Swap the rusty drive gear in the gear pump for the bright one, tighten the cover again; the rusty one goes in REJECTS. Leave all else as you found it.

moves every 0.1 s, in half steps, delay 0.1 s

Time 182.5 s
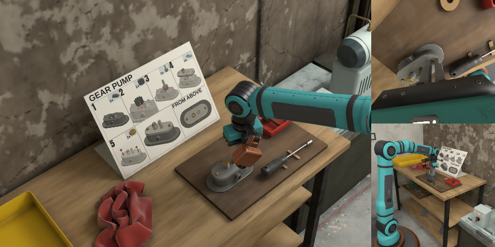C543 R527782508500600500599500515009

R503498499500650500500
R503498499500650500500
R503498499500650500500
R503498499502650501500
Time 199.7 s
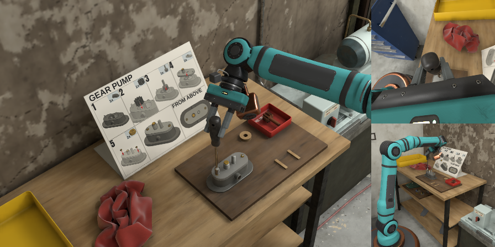C543 R505738488460565435415501553033

hold
hold
hold
hold
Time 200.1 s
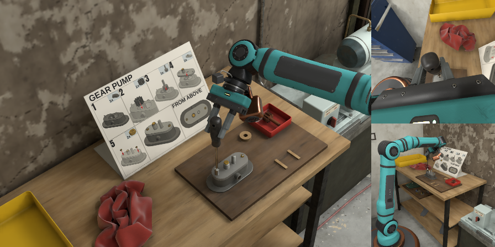C543 R505738488455565438419500559033

R503500499501502498500
R501502498501506498500
R501502498501518498500
R500500500501532498500
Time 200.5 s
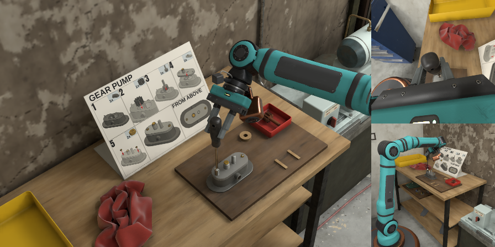C543 R505739488454565440421500561033

R499500502501544498500
R498500504501550498500
R498500504501552498500
R498500504500552500500
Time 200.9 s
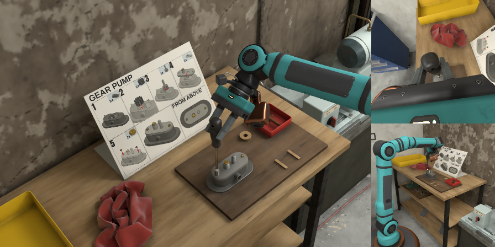C543 R504739489441565452437499578033

R498500504498554499500
R498500504498554499500
R498500504498554499500
R498500504498552499500
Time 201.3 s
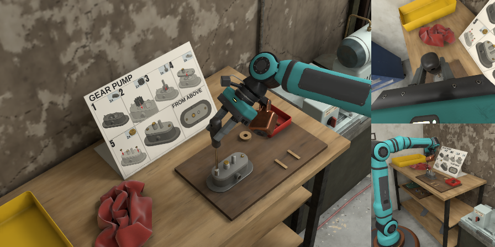C543 R504739489430565470460499592033

R501500503498538499500
hold
hold
hold
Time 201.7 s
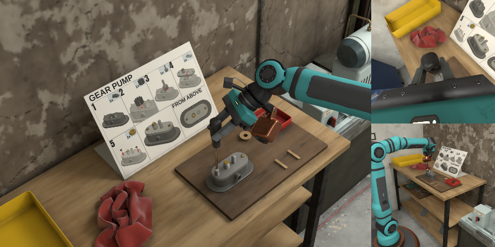C543 R504739490427565481474500597033

hold
R502494496500494500500
R502484496500484500500
R502448496500482500500
R503412497501484498500
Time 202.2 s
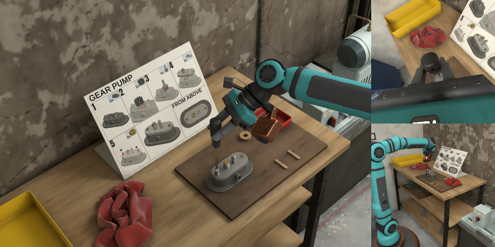C543 R503738490428566478471500596033

R508410501505490489500
R515436506508492475500
R519476512513490464500
R524506515516490457500
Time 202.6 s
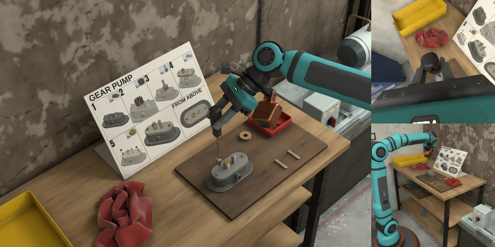C543 R505726490434571475465500594033

R527526514519488454500
R530536511521488455500
R533542510522488453500
R537548511522488453500
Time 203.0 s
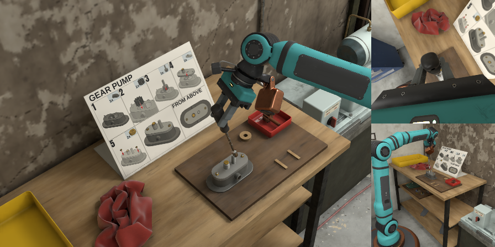C543 R509730492455587480459500591033

R540552508524488454500
R544558508524488454500
R549564508524488454500
R553568509526488454500
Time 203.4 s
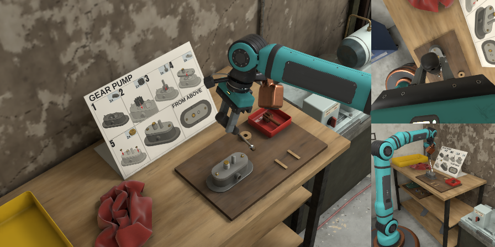C543 R515738494478597489454500589033

R557570509526488454500
R562572509528488455500
R567576511528488455500
R571578512528488455500
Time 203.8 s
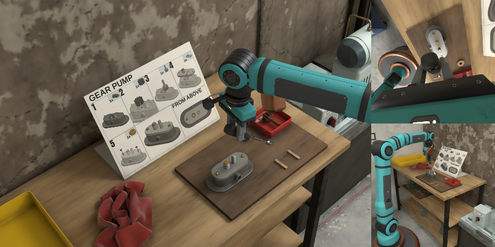C543 R523750496503600502448500586033

R577582513529488456500
R583584515529488456500
R588588518531488457500
R591590521530488459500
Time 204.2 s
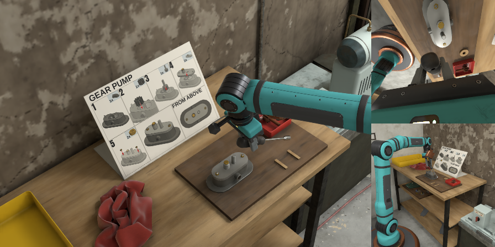C543 R535762498525595517443500582033

R590596523530488460500
R587600521528490464500
R567602517522492473500
R545596511514494482500
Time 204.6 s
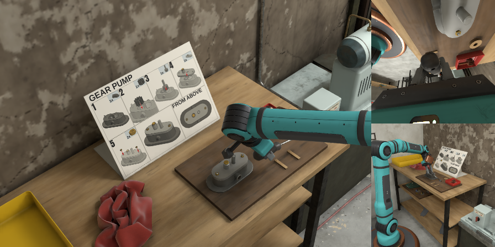C543 R548777501542584533438500579033

R524580506
R511562500
R504544500
R503530499
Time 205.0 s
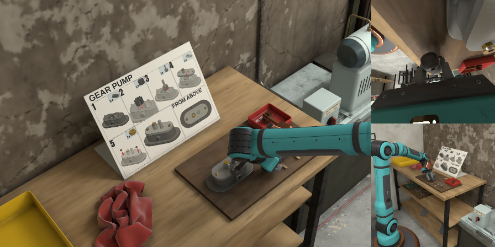C543 R552790502546580538437500577033

hold
hold
hold
hold
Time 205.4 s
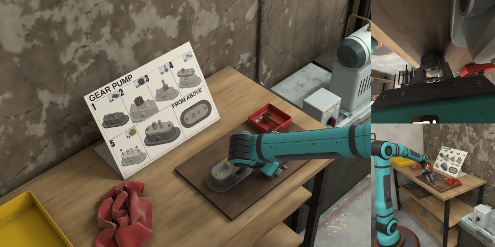C543 R552793502546580538437500577033

R501500498499500502514
R501500498499500502503
R501490498
R503466499
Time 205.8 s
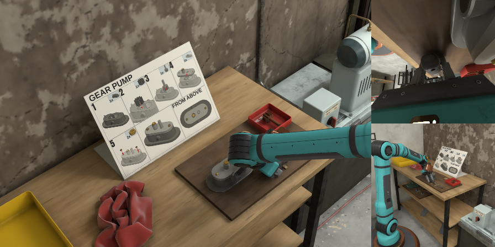C543 R552793502546580538437500577036

R503436499
R503404499
R507384494496500505500
R515372485488502512500
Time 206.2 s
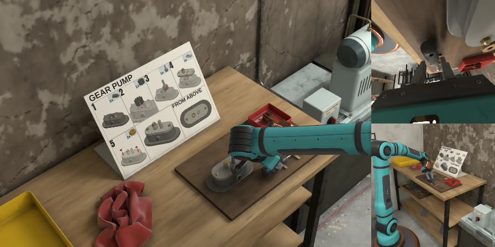C543 R552781502545581537437500577036

R526372474479502524519
R535374463473500534500
R540382456468500541500
R541390454468500541500
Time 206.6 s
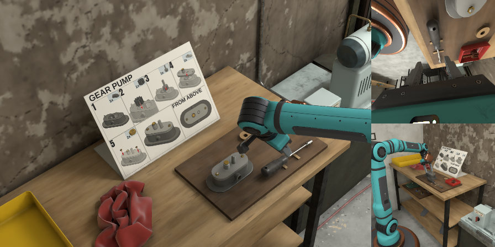C543 R556762497532591527437500578055

R534406460469500537500
R527424468477500529500
R518446477483500521500
hold
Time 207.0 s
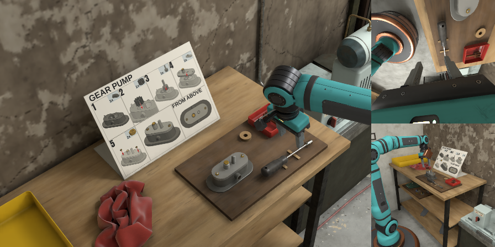C543 R561749492515598513437500578055

hold
hold
hold
hold
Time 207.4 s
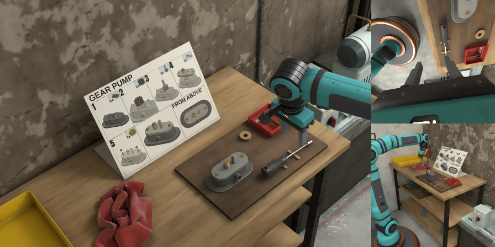C543 R562748491513598511437500578055

hold
hold
hold
hold
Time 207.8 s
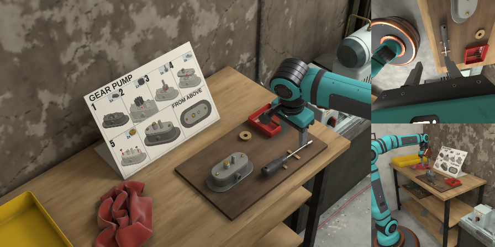C543 R562748491514598511437500578055

hold
hold
hold
hold
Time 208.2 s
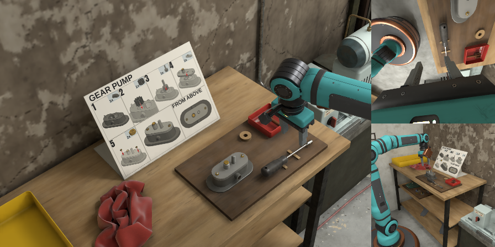C543 R562748491514598511437500578055

done
